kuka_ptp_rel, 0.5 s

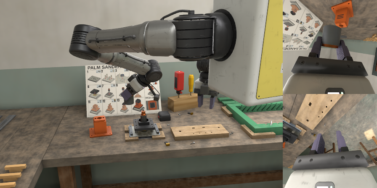R joints 79 17 -106 124 71 -80 156, 320 -6 179, 0 0 -100, -73 -68 0, 37. L joints 86 42 -117 113 37 -91 -51, 530 276 194, 51 51 -70, -71 70 -1, 45. Torso joints 485. Base. Camera -525 550 564, 90 -29 -32, -31 -95 -2

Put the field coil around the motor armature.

L: PTP_REL {A1 -5.32, A2 -7.87, A3 -0.55, A4 -0.78, A5 -0.13, A6 -5.73, A7 8.97}
L: GRIP(35.2)
